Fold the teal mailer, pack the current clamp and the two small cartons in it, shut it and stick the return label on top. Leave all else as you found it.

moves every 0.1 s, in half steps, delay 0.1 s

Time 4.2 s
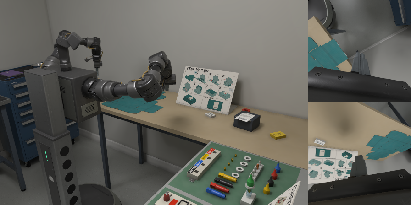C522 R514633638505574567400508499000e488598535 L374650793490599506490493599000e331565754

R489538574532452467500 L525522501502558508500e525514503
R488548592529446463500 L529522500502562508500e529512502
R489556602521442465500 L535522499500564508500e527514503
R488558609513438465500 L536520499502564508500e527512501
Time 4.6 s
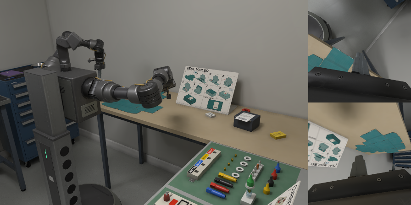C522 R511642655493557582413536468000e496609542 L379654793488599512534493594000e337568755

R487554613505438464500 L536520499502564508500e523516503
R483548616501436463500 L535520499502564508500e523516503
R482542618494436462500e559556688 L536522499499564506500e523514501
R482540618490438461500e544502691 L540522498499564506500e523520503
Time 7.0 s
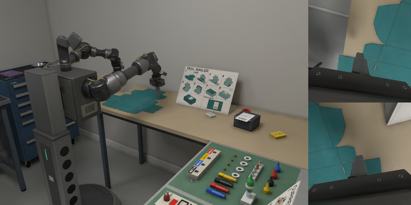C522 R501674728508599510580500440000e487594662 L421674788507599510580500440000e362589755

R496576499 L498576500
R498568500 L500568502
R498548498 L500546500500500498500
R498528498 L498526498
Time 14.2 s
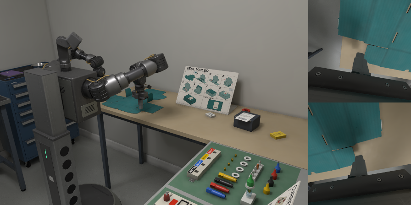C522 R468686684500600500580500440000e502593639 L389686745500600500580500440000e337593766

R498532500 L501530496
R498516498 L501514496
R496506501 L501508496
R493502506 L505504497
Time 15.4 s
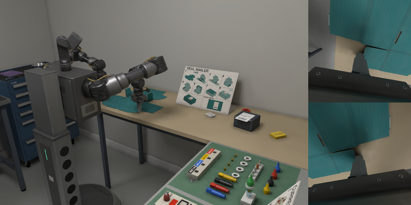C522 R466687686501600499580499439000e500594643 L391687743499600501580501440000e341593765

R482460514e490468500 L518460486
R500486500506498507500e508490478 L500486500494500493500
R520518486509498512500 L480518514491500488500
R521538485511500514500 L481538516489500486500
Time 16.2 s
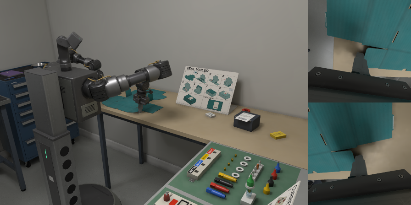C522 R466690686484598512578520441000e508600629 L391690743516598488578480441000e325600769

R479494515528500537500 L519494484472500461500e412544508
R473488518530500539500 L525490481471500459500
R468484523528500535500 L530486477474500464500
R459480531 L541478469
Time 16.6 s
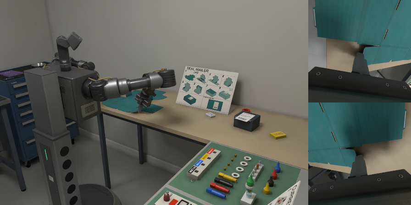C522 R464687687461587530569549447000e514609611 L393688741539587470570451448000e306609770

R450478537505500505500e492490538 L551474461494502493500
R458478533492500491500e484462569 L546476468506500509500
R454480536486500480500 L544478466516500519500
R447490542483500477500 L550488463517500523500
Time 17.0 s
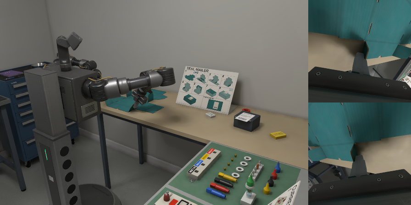C522 R453681696467591526573542446000e510603625 L404682732534591475572458445000e321603770

R444500544486500482500 L557500458512500518500
R456514536492500489500 L546516468508500511500
R466528523 L533528473
R476532513 L519530482
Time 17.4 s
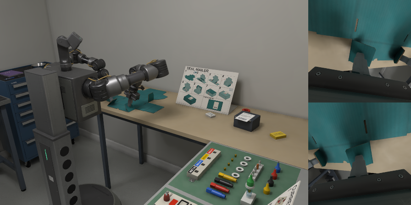C522 R445685702473594520575534443000e502601644 L413685726527594479575466443000e341601766

R489524506 L509524492
R498514502 L502516498
R500502500 L500502500
R504474499 L496474503e495474497
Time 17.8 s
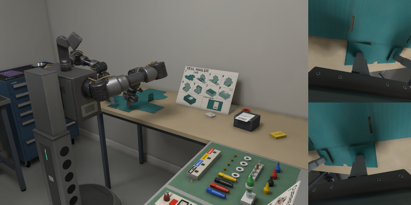C522 R443688703473594521575534444000e501603645 L414688725528594479575466443000e343604766

R509446494 L491448506
R523438481503500504500 L475438517497500496500
R542440467e525464432 L458440533
R569440457487500484500e498430462 L442440555512500518500
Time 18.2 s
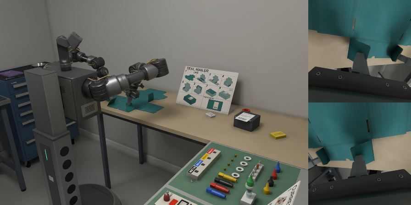C522 R449676699471593522574536444000e505596636 L408676730529593478574464444000e333596767

R581442455472500463500 L436442564528500537500
R556462472477500470500 L456460546523500530500
R520488490 L483488516509500512500
L499500504
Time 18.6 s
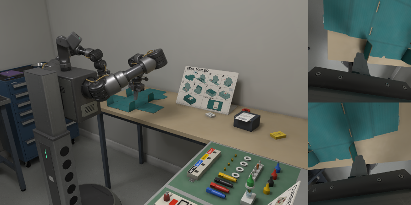C522 R460668693488599509579515440000e500583636 L399668738512599491579485441000e334583763

hold
hold
hold
R493498526496528501540 L490508529503500504500
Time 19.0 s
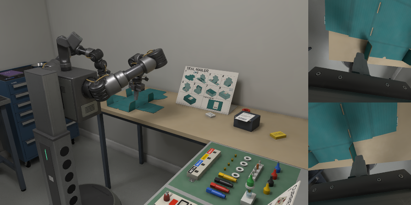C522 R460668693488599509579514440000e500583637 L399668739511599492579486441000e335583763

R489498555493558504540 L482518561503500505500
R487498568491568506540 L477524574503500505500
R487496566491568506540 L475522575505500505500
R488494562493568506540 L478518570505500505500e488504502
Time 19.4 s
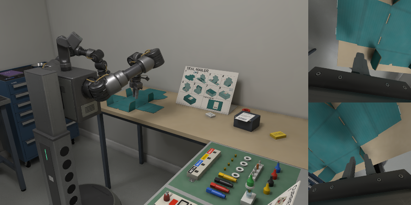C522 R458667706488599508543512411039e495585648 L395672753507600494580491440000e331586764

R490494559495570505540 L477518568505500505500
R488496562493568506531e465504548 L478520570505500505500
R487498564493568506500e459494547 L478522570506500507500
R486508562493568504500e456496546 L481526565505500505500
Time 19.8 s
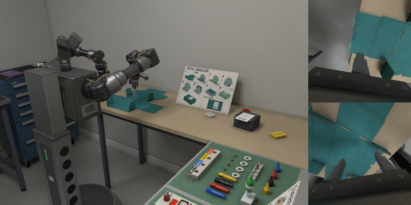C522 R455666720488599508491507401084e487585658 L390677768503600497580496440000e330587765

R485520556493566506500 L483530557505500505500
R483542546495560505500 L487536544
R483564536495552503500 L494542532
R489576525496536503500 L498540521
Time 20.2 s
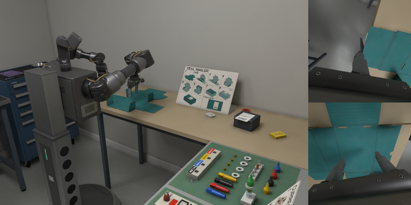C522 R451675730489599508448501415084e480593668 L387685778500600499580499440000e331592767

R493574514498520502500 L500532510
R496562503500510500500 L500522502
R498548500 L502516498502500502500
R500534498 L502510498
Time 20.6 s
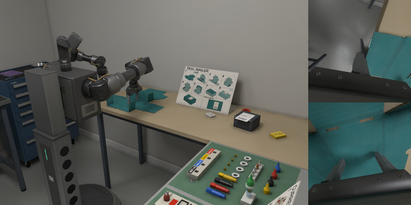C522 R450690732489599508440500420084e479603671 L387691780500600500580500440000e332596767

R500524500 L504506497
R502520498 L505502497
L509502496
L511502496
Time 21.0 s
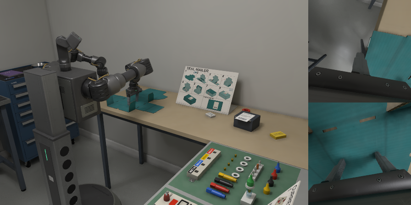C522 R450690732489599508440500420084e479604671 L388691779500600500580500440000e334597767

L511500496
L507496496
L504488499
L507470496
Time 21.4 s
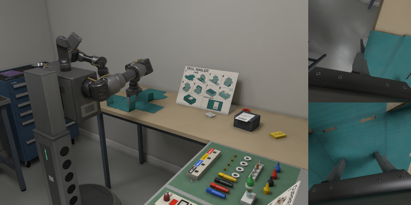C522 R450690732489599508440500420084e479604671 L389690778500600501580501440000e334596767

L514454491
L529442482
L536444476498500498500
R500520500 L506476499497500495500e487480497
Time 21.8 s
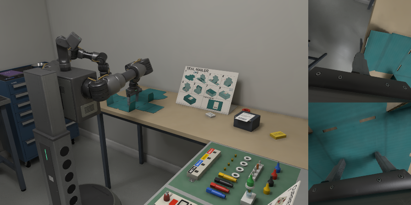C522 R450690732489599508440500420084e479604672 L393677775500600500580500440000e337589765

L472518524494500491500e453508512
L465554530489500488500
L481572518489500486500
L506552499486500480500
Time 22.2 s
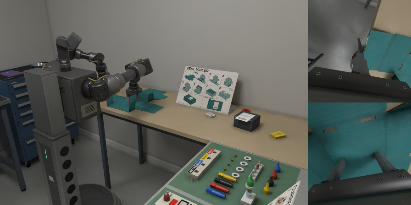C522 R450690732489599508440500420084e479604671 L387687779507600494580491440000e327596768

L525516485481500475500
R502520498 L527484482477500470500
L527464484475500466500
L534458479477502470500
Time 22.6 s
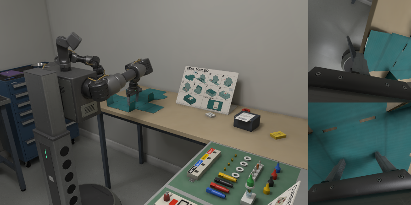C522 R450690732490599508440500420084e479604672 L391686777528594479575465444000e316601770

L539460473483502477500
L543472471491500488500
L537482474
L534494479
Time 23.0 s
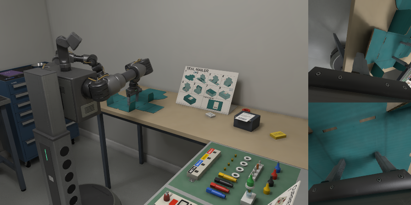C522 R450690732489599508440500420084e479604671 L399678770538588472571453447000e315602770

L530502479
L532490479500500502500
L536472476501500504500
L541460471506500507500
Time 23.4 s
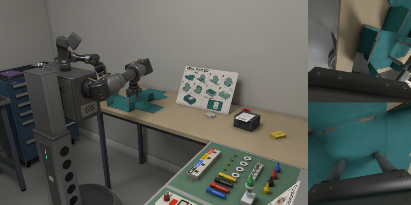C522 R450690732489599508440500420084e479604671 L404675766536589473572455447000e320600769

L548458468508500509500e556456486
L555462462509502512500e574454481
L561470457509502514500e587458474
L566482454511500516500
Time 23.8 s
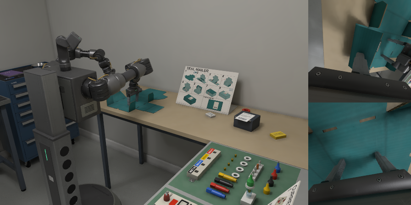C522 R450690732489599508440500420084e479604672 L415667758529593478575464444000e335591766

L566496454511500514500
L562508456509500512500
L559520459506500509500
L548530468503500505500
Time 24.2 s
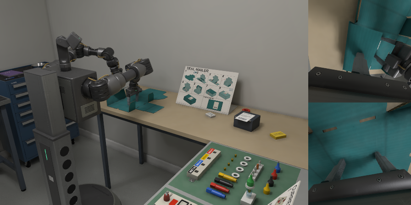C522 R450690732489599508440500420084e479604672 L428668748520597485577475442000e354588758

L536528476
L511490496503500504500
L490444512505500505500
L474410524508500509500
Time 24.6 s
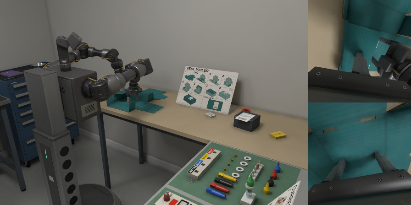C522 R450690732489599508440500420084e479604671 L432665746517598488578479441000e359585755

L467402527509500512500
L479436519
L494478509501500504500
hold
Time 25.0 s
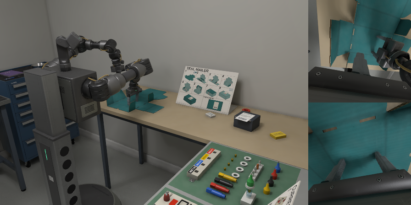C522 R450690732489599508440500420084e479604672 L427651749512599491579485441000e357575751

L501502504500500502500
L502502502
hold
hold
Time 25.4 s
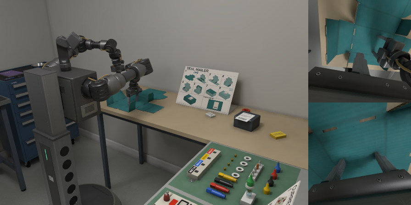C522 R450690732489599508440500420084e479604671 L427651750511599492579486441000e358575751

hold
L503502505
L504504507
hold
L503504504
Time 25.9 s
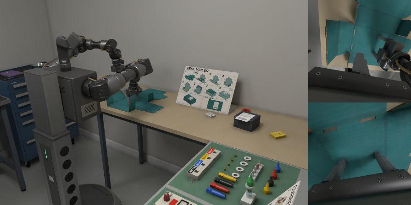C522 R450690732489599508440500420084e479604671 L427651750511599492579486441000e358575751

hold
hold
R504484497500496500460e503480493 L507514496496472503540e506504499
R509448492500492500460 L514526489493442506540e510508498
R521428485502482500460 L515530483493432506540e514514499
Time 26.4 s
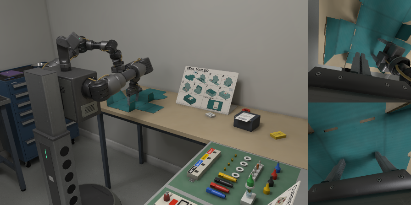C522 R451685731489599508442500419075e480599670 L429654750511599491590487459017e359576750

R533434471502470498460 L512524479493432506540
R550446457501458496460 L512524481493432506540
R563458450499446494460 L515528485493432506538e515518501
R569466449499442494460 L515530485493432506500e514514499
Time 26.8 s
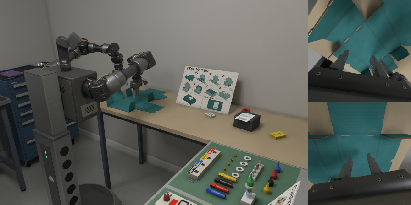C522 R462673723490599505470502405026e485589662 L432660745511599492599490510075e363581751

R567468447501442494500 L515530483493432506500e516524501
R563470450501446494500 L517536482491432506500e521536502
R562476453499448496500 L523544483491432506500
R565502450499444494500 L528558488493438506500
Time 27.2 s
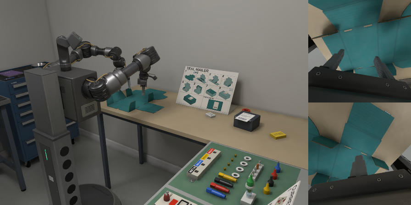C522 R478666711493600502516503401000e490581651 L437669741511599491578497563084e368588750

R574528444501436494500 L531572490495448503500
R579542439501432494500 L525578491496464503500
R579542439501434494500 L515574495498478502500
R574542444501438494500 L506562499
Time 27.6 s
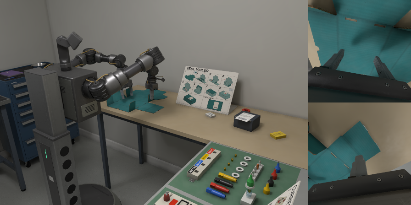C522 R493674699496600500557502418000e497582641 L441684740510599491561500579084e374601750

R568548451501444494500e535538460 L500548500
R549558469501460496500e533556473 L498534500
R534564485502478498500 L500526500
R518552496500490498500 L500524500
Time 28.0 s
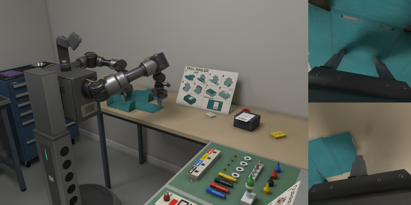C522 R504686692500600500579501439000e504592636 L441690740511599492560500580084e375605750

R505534503
R499520506
R499510506
R497504507
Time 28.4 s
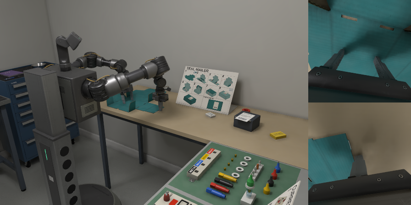C522 R504691692500600500580500440000e504595637 L441690740511599492560500580084e375605750

R493502507
R491502508
R494502509
R497496507
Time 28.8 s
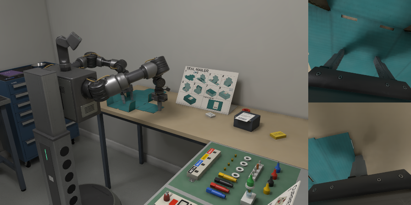C522 R503691693500600500580499440000e503595638 L441690740511599492560500580084e375605750

R497488507
R494472509 L500524500
R487456515
R473442526
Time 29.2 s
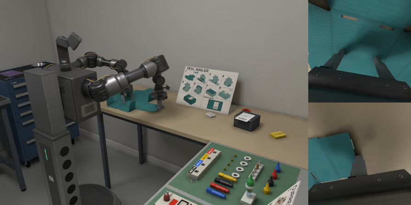C522 R502685693501600499580499440000e502591638 L441690740510599492560500580084e375605750

R467444529
R496476509503498505500
R531520481506500509500
R540556475509500512500
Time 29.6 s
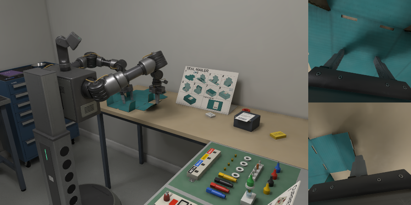C522 R501679694498600501580502440000e503589636 L441690740511599492560500580084e375606750

R524572487511500516500 L500524500500500500500
R497552507516500519500
R480516521519500523500e519524463
R476484521523500530500
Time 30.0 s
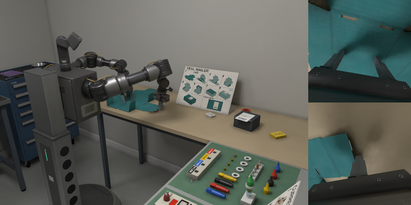C522 R502689694482597514578523441000e508598628 L441690740511599492560500580084e375605750

R474466524526500536500
R467460527523498532500
R462462532517498523500
R460472535509500512500
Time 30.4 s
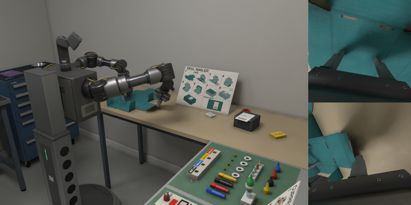C522 R496680698463589527571546447000e511600619 L441690740511599492560500580084e375605750

R465482530
R471496526
R474504524
R473490526500500498500
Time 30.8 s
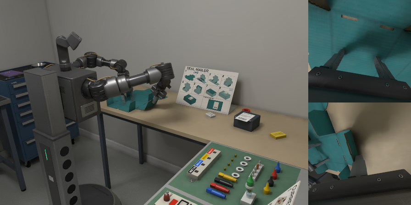C522 R490678702463589528571546447000e510600622 L441690740511599492560500580084e375605750

R467472529497500496500
R462460532495500495500
R457458538492500491500
R450464543489500488500e464454563
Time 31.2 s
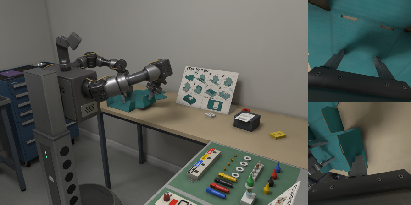C522 R482671708467591525573541445000e507594629 L441690740511599492560500580084e375605750

R443470549489500486500e456456572
R439482551489500484500e449464580
R439496551489500486500e445474581
R441510549492500489500
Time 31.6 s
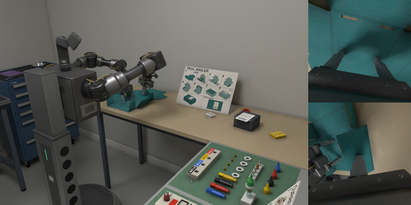C522 R469666718477596518576529442000e496586646 L441690740511599492560500580084e375606750

R446522546494500491500
R457532538495500495500
R469528529
R492490512498500498500
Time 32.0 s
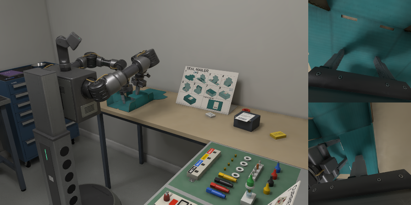C522 R459670726481597514578524441000e488588658 L441690740511599492560500580084e375606750

R515444495495500495500
R531410481492500489500
R534404479491500488500e467416480
R524438487e474438485
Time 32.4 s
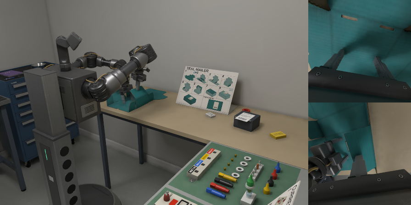C522 R464652722489599510579515440000e483575655 L441690740511599492560500580084e375606750

R512480498e489478496
R506500501498498500500e496498503
hold
hold
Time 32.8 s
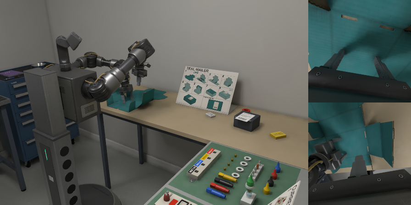C522 R464651722489599508579514441000e482572654 L441690740511599492560500580084e375606750

hold
R503504504
R505506505
R506506507
R506506507
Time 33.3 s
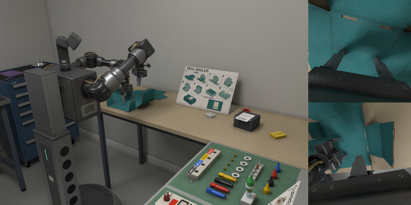C522 R465651722489599509579514441000e482572655 L441690740511599492560500580084e375606750

R505506505
hold
hold
R490510480496528501500
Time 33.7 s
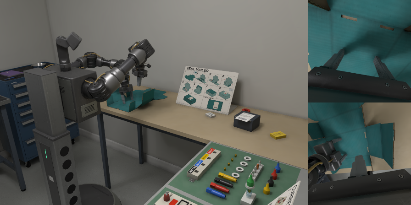C522 R465652722489599509579514441000e482573655 L441690740511599492560500580084e375606750

R477516456494556501500
R473520446492566502500
R473520448493566504500
R471520449493566504500e522508477
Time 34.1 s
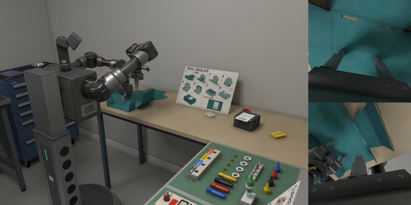C522 R458656710492599509539511409000e489576650 L441690740511599492560500580084e375606750

R471520449493566504500e510490478
R471520449493566504500e507490482
R470520445491568504500
R471526447491568504500
